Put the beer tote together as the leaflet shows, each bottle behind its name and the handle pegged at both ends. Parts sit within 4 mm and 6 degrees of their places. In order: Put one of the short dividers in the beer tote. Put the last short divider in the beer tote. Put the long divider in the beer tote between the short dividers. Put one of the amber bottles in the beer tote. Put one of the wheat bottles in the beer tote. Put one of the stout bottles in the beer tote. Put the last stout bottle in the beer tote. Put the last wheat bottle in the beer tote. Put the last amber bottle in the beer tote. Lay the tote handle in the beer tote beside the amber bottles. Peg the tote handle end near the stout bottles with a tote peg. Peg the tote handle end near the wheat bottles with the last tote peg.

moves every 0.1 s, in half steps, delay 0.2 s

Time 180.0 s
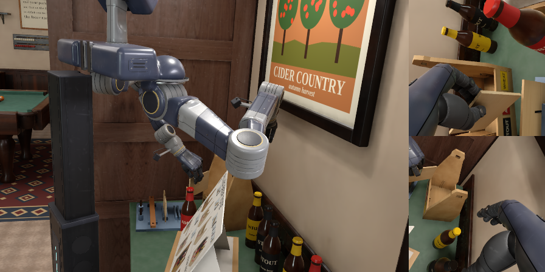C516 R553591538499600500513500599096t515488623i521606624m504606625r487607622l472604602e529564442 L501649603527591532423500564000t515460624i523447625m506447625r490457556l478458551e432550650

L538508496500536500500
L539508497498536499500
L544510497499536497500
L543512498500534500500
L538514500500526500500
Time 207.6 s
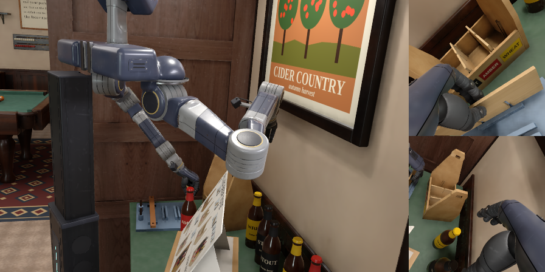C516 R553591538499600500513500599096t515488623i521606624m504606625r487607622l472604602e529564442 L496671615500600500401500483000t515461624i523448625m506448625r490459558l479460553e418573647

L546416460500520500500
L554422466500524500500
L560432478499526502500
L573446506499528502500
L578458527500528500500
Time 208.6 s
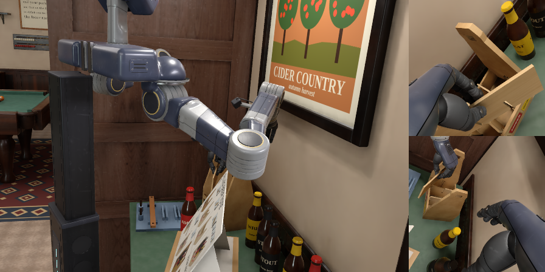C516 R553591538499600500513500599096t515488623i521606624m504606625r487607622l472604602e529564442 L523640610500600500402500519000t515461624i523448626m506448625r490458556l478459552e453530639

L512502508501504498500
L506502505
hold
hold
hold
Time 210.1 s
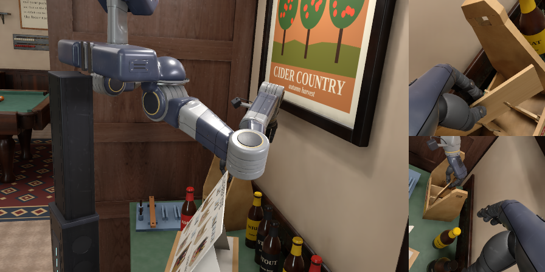C516 R553591538499600500513500599096t515488623i521606624m504606625r487607622l472604602e529564442 L538651617504600497403505524000t515461624i523448626m506448625r490458556l478459552e462541635

L497500501501468498500
L497502501500468500500
L497504501500470500500
L498502499500476500500
L496500498500482500500
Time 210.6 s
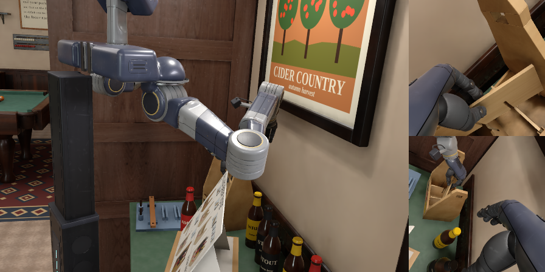C516 R553591538499600500513500599096t515488623i521606624m504606625r487607622l472604602e529564442 L539652617506600498400506497000t515461624i523448626m506448625r490458556l478459552e461543636

L498498499
hold
hold
L497500501500488500500e493518505
L497502501501478498500
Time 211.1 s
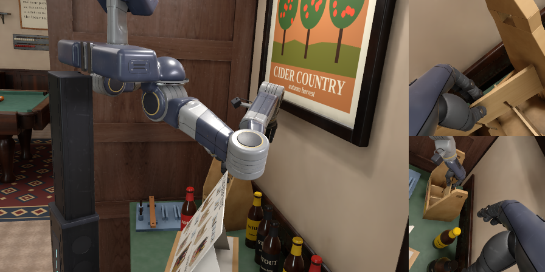C516 R553591538499600500513500599096t515488623i521606624m504606625r487607622l472604602e529564442 L539652617506600498401506486000t515461624i523448626m506448625r490458556l478459552e462545635

L496506500501478498500t506460476i495523488m498521487r499499499l500499499
L496508498500482500500e495530502
L496512498500488500500e496528500
L496516500e496530500
L498518499e496530498
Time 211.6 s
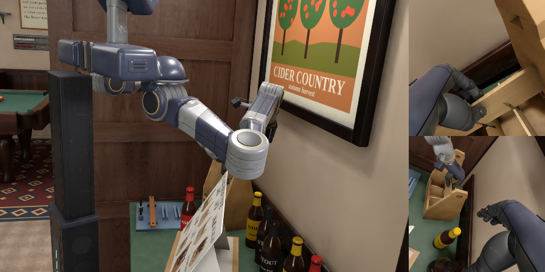C516 R553591538499600500513500599096t515488623i521606624m504606625r487607622l472604602e529564442 L539654617506600500405506470000t515461624i523448626m506448625r490457556l478458551e459551637

L497518501e494530499
L497510501e499518497
Le501506498
hold
hold
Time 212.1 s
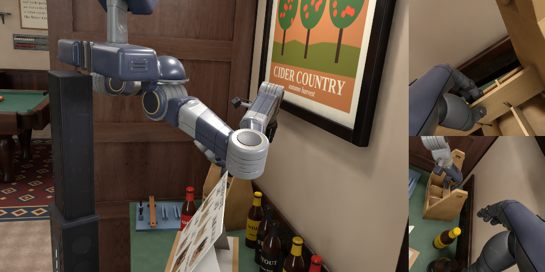C516 R553591538499600500513500599096t515488623i521606624m504606625r487607622l472604602e529564442 L539658617507600500405506469000t515461624i523448626m506448625r489457555l478458551e457558637

L498500499502500501500e498508499
L498502499503498499500e493518501
L497506501e496520498
L496510500e494520499
L496516500e497522496
L496516498e501518494
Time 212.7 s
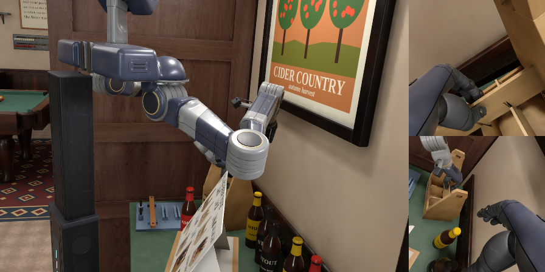C516 R553591538499600500513500599096t515488623i521606624m504606625r487607622l472604602e529564442 L539659617507600501405507468000t515461624i523448626m506448625r489457555l478458551e456561637

L498510499e503510495
Le501502498
hold
hold
L496518498
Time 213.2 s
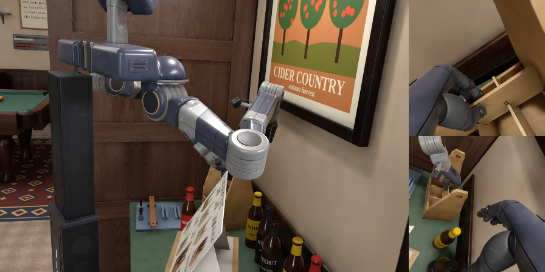C516 R553591538499600500513500599096t515488623i521606624m504606625r487607622l472604602e529564442 L539662617507600501405507468000t515461624i523448626m506448625r489457555l478458551e455564637

L496538498
L498548499
L497546501
L496542500
L496536500
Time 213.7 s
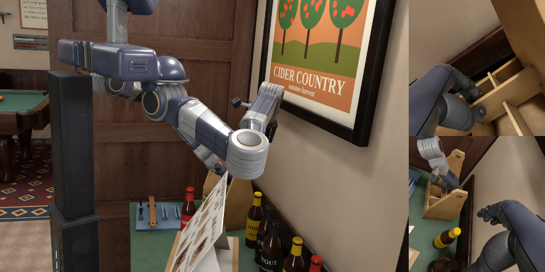C516 R553591538499600500513500599096t515488623i521606624m504606625r487607622l472604602e529564442 L539669617507600501405507468000t515461624i523448626m506448625r489457555l478458551e455570634

L497522501
L498506499500500500500
hold
hold
Lt504469484i496517491m499516490
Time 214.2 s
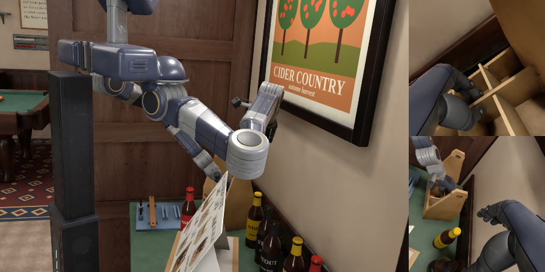C516 R553591538499600500513500599096t515488623i521606624m504606625r487607622l472604602e529564442 L539677617507600501405507468000t515461624i523448626m506448625r489457555l478458551e455577631

Lt501489496i499506497m500506497
Lt500501500i500499500m500499500
Lt500502500i500498500m501498500
Lt500503500i500497500m500497500
Lt500503500i500496500m500496500
Lt500506500i500492500m500492500r500502504l501502503
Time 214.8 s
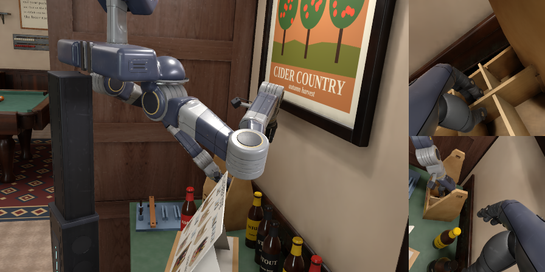C516 R553591538499600500513500599096t515488623i521606624m504606625r487607622l472604602e529564442 L539677617507600501405507468003t515464624i524446626m506446626r489457555l478458551e455577631

Lt500503500i500494500m500494500r500501503l500501503
Lr500502507l501502505
Lr500501504l500501503
hold
Lr500500502l500500502
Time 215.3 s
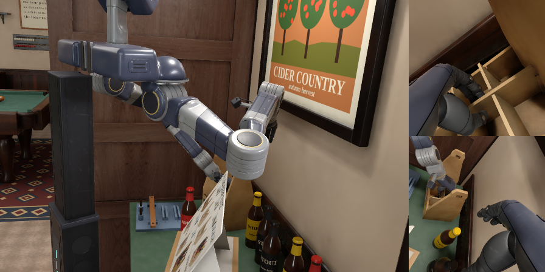C516 R553591538499600500513500599096t515488623i521606624m504606625r487607622l472604602e529564442 L539677617507600501405507468015t515469624i524438625m506438626r490459561l478460555e455577631

hold
Lr500500502
Lr500500502l501500502
L496494500t500505501i500495500m500495500r500500502
L496474500t500513501i500487500m500487500e506474510
L494452499t500512500
L494442499
L490442497500502500500
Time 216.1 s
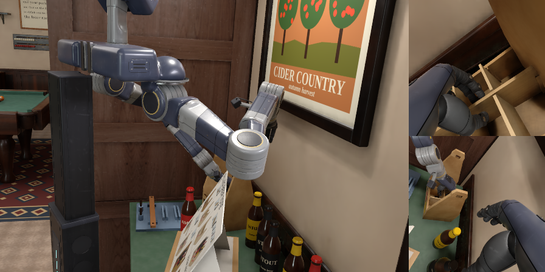C516 R553591538499600500513500599096t515488623i521606624m504606625r487607622l472604602e529564442 L539675617507600501405507468025t515473625i524433625m506433626r490460566l479460559e455575632

L479446483502508501500
L466452466502516501500e488462521
L449456449504526500500e480462524
L439456437504532500500e478462523
L435456431504534500500e480464519
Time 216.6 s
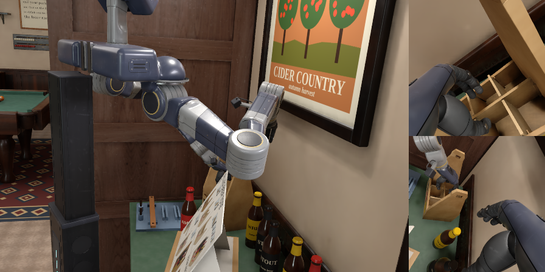C516 R553591538499600500513500599096t515488623i521606624m504606625r487607622l472604602e529564442 L535660613507600502404507474040t515481624i524425625m506425626r490460566l479460559e452563639

L437456432506536501500e487464514
L440456431506536501500e493462510
L441456429504534500500e500462504
L443456430504534500500e504462502
L443458430504536500500e511462496
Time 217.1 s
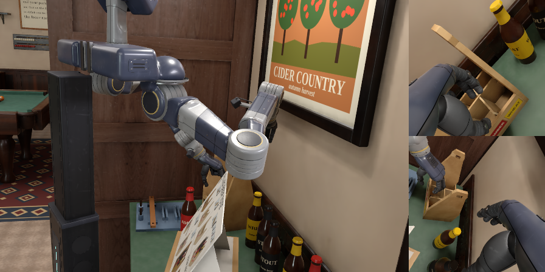C516 R553591538499600500513500599096t515488623i521606624m504606625r487607622l472604602e529564442 L518648595508600505401508507041t515481624i524425625m506425626r490460566l479460559e447554644

L444458428506536501500
L444458428506534501500
L445456429504534500500
L450460434504532502500e529460481
L462476450504524502500e529470481
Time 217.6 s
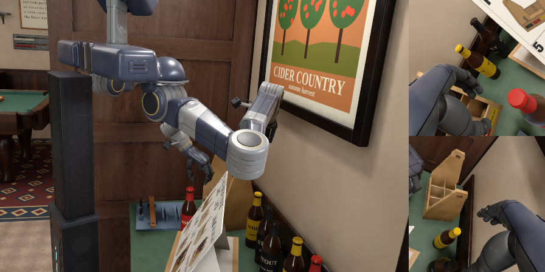C516 R553591538499600500513500599096t515488623i521606624m504606625r487607622l472604602e529564442 L503636575511599508408507539041t515481624i524425625m506425626r490460566l479460559e450544643

L475494470503516499500e520490485
L485502484500508500500e508498497
hold
hold
hold
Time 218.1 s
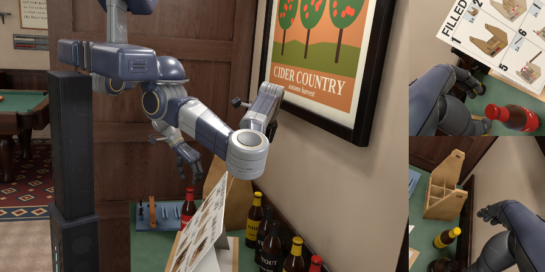C516 R553591538499600500513500599096t515488623i521606624m504606625r487607622l472604602e529564442 L495631564512599509418505557041t515481624i524425625m506425626r490460566l479460559e456539639

hold
hold
L497516501
L498534504501500498500
L500542504
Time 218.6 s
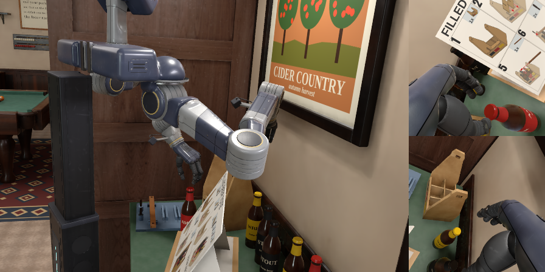C516 R553591538499600500513500599096t515488623i521606624m504606625r487607622l472604602e529564442 L495631564512599508418505557041t515481624i524425625m506425626r490460566l479460559e455539640

L502538505
L501534503
L501530503
L499518502
hold
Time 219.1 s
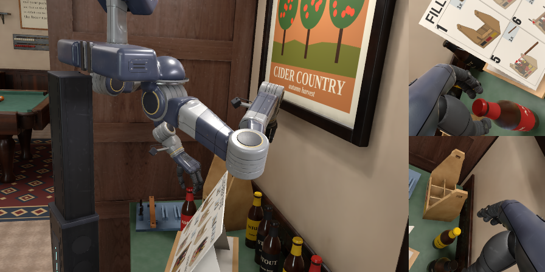C516 R553591538499600500513500599096t515488623i521606624m504606625r487607622l472604602e529564442 L496642565512599509418505557041t515481624i524425625m506425626r490460566l479460559e454549640

hold
Lt500496500i500504500m500505500
Lt500488500i500512500m500513500
L498500499i500512500
Lt500490500m500506500e507496495
Lt500501500m500502499
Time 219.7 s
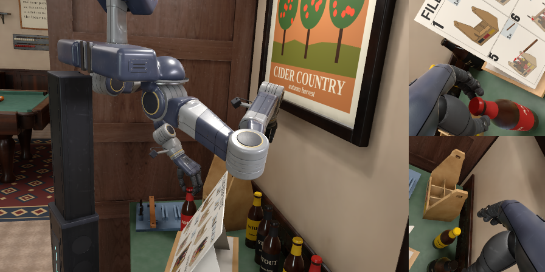C516 R553591538499600500513500599096t515488623i521606624m504606625r487607622l472604602e529564442 L496643565512599509418505557026t515474624i524433626m506434626r490460566l479460559e454552640

Lt502485495i499507497m499509496r500500499l500500499
Lt504469487i498515494m499517492r500500497l500500497
Lt506458478i497520491m499522488
Lt504466484i497515494m499519491r500500497l501499497
Lt502472489i497512496m498516493r500500497l501499498
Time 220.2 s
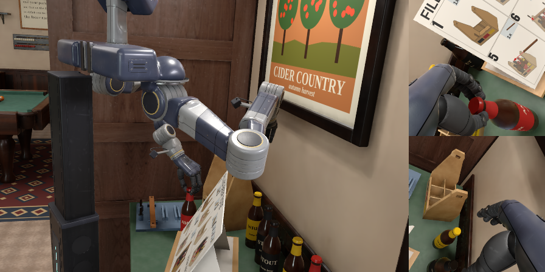C516 R553591538499600500513500599096t515488623i521606624m504606625r487607622l472604602e529564442 L496644565512599509418505557017t515470624i524439624m506437625r490460564l478460557e455551640

Ll501499498
Li498513495r500499497l500500498
L497498501t502474489m500515493l500500498
hold
Lt502475490i498512495r500499497l500499498
Le489512504
Lt502473489i497513495m500516493l500499498e470534512
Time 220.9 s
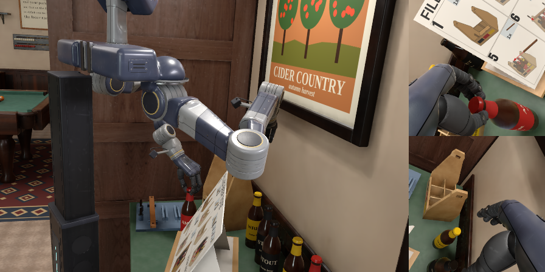C516 R553591538499600500513500599096t515488623i521606624m504606625r487607622l472604602e529564442 L496644565512599508418505557016t516469624i524439625m505437625r490459559l478459553e455551640

Le452552517
Lr500499499e444560515
Le442562510
Le443562504
Le444562497
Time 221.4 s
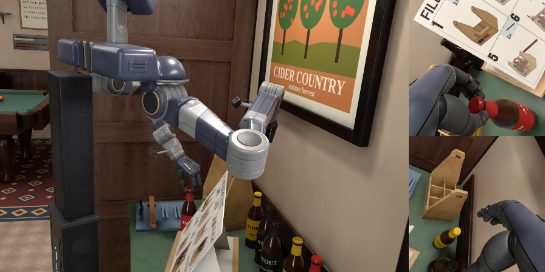C516 R553591538499600500513500599096t515488623i521606624m504606625r487607622l472604602e529564442 L496644565512599509418505557017t516469624i523438624m505437625r490458556l478458551e445562643

Le443566490
Lt501473489e442566483
Le441566476
Le442566468
Le444566460
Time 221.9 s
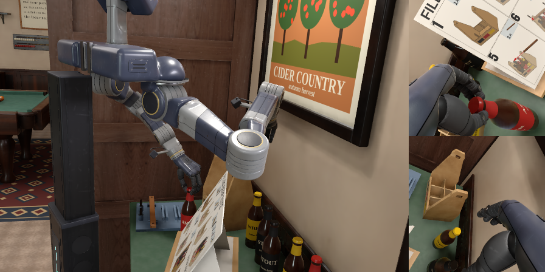C516 R553591538499600500513500599096t515488623i521606624m504606625r487607622l472604602e529564442 L496644565512599508418505557017t516469624i523438624m505437625r490457556l478458551e429580642

Le445564453
Le448562446
Le452560439
L498496499e464546445
L498490499t500473489e485522471
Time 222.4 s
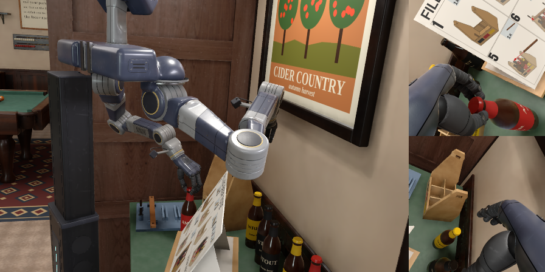C516 R553591538499600500513500599096t515488623i521606624m504606625r487607622l472604602e529564442 L496644565512599508418505557017t516469623i523438624m505437625r490457556l478458551e413598630

L497484501
L496476500t501469486i498515494m500518491
L498470504t502465483i498517493m500520489
L501462512t503462480i498519492m500522488
L508460535500502500500
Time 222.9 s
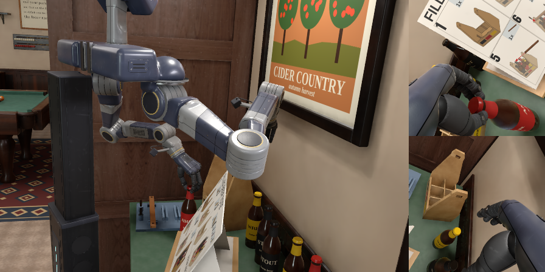C516 R553591538499600500513500599096t515488623i521606624m504606625r487607622l472604602e529564443 L496641565512599509418505557016t515469623i523439624m505437626r490457556l478458551e408604623

L516458563502504501500
L522454584502506501500t504463482i496516494
L525448592500508500500t505465483i496515494m496522489
L525444590499506497500t505467485i496513495m496521490
L525446586499506497500t506469486i496512495m498520490
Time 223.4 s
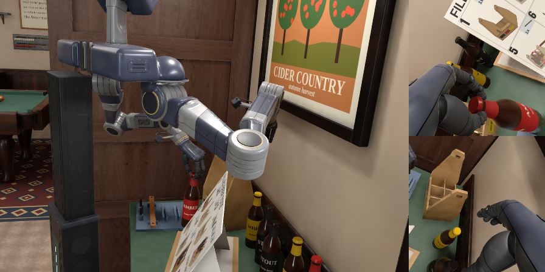C516 R553591538499600500513500599096t515488623i521606624m504606625r487607622l472604602e529564442 L500631578512599509419504559016t512469623i525440624m509436626r490457556l478458551e410596631

L522452579500506500500t505471488i497510496
L518456569500506500500t505472488
L514466553500504500500
L513478533m499519491
L511488519
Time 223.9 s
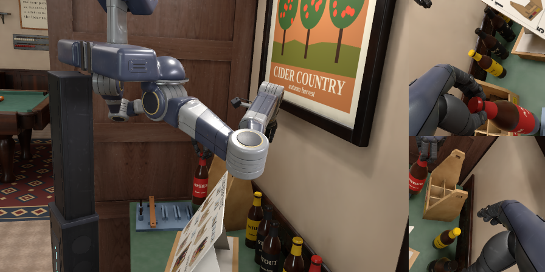C516 R553591538499600500513500599096t515488623i521606624m504606625r487607622l472604602e529564442 L507618601513599508423505564015t514469623i525441624m506436626r490457556l478458551e411584641

L507494508t504470487i497512495m499520490e511490505
L501496503m500521489e507492503
L498496499t504469486i496513495e504496502
Le504498502
Lt504468485
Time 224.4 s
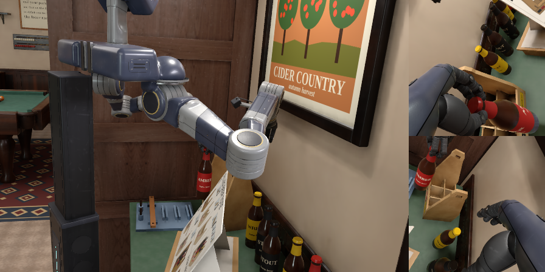C516 R553591538499600500513500599096t515488623i521606624m504606625r487607622l472604602e529564442 L510616606513599508424505564015t515468623i525441624m504436626r490457556l478458551e413581643

Li497514494m501521489
hold
hold
L502496501
L508496502
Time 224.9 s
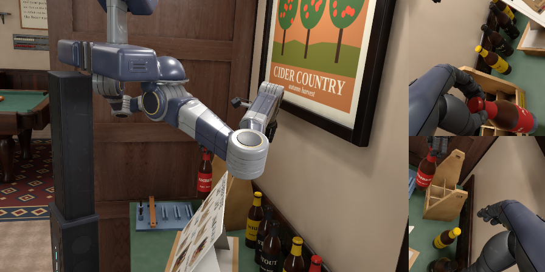C516 R553591538499600500513500599096t515488623i521606624m504606625r487607622l472604602e529564442 L510616606513599508424505564015t515469623i524440624m506436626r490457556l478458551e413581643

L517494506
L526496510
L539496512
L548496516
L558496519e555482502
